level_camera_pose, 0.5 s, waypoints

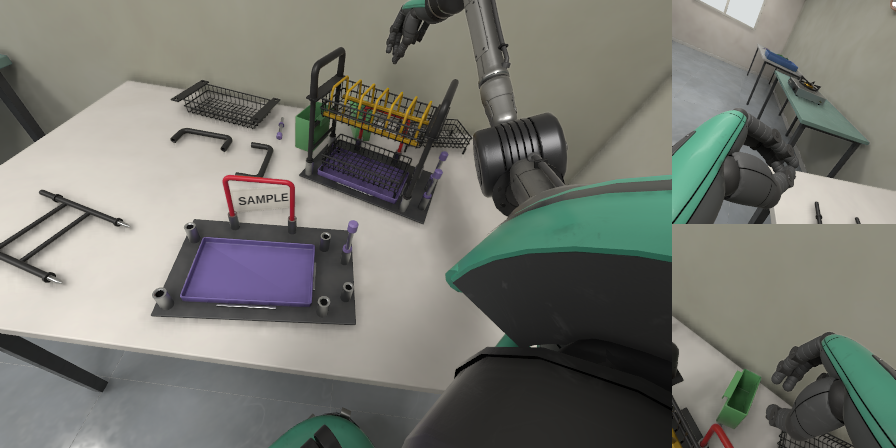R 164 209 745, -19 97 18, -10 -20 97, 21, tips 15 29 125, 24 65 126, 7 65 125, -10 40 66, -21 39 60. L -505 241 56, -19 38 91, 97 18 13, 0, tips 16 -45 121, 24 -54 125, 6 -52 124, -9 -40 58, -21 -37 54. Base. Head -40 40. Camera 482, 9 74 67, 99 -12 0
R541552436481597518490480597021t500500500i500500500m500500500r500500500l500500500 L374560264481538591597518513000t500500500i500500500m500500500r500500500l500500500 B500500500 E500500

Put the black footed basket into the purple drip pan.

R541552436481597518490480597020i500499500m500499500l500500499 L374561264481538591597519513000t500497499i500501500m500502499 B476465500
